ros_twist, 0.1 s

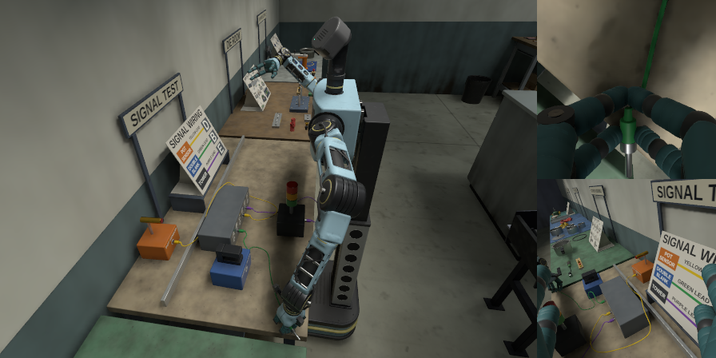R 398 -364 543, 37 91 -16, 89 -40 -21, 112, tips 19 -66 131, 19 66 131, -19 66 131, -19 -66 131. L 146 586 24, 12 -12 -98, -71 -71 0, 0, tips 19 6 130, 19 -4 130, -19 -10 131, -19 14 131. Base. Camera 99 1082 973, 15 -79 -59, -98 -17 -3

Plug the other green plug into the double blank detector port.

right_twist: {linear: {x: 0.000, y: 0.000, z: 0.000}, angular: {x: 0.00, y: 0.00, z: 0.00}}
right_gripper: {position: 0.112}
right_thumb: {thumb_x: 0.000, thumb_y: 0.000, thumb_z: 0.000}
right_index: {index_x: 0.000, index_y: 0.000, index_z: 0.000}
right_middle: {middle_x: 0.000, middle_y: 0.000, middle_z: 0.000}
right_ring: {ring_x: 0.000, ring_y: 0.000, ring_z: 0.000}
left_twist: {linear: {x: 0.009, y: -0.042, z: 0.065}, angular: {x: -0.03, y: 0.02, z: -0.46}}
left_gripper: {position: 0.000}
left_thumb: {thumb_x: 0.000, thumb_y: 0.000, thumb_z: 0.000}
left_index: {index_x: 0.000, index_y: 0.000, index_z: 0.000}
left_middle: {middle_x: 0.000, middle_y: 0.000, middle_z: 0.000}
left_ring: {ring_x: 0.000, ring_y: 0.000, ring_z: 0.000}
cmd_vel: {linear: {x: 0.000, y: 0.000}, angular: {z: 0.00}}
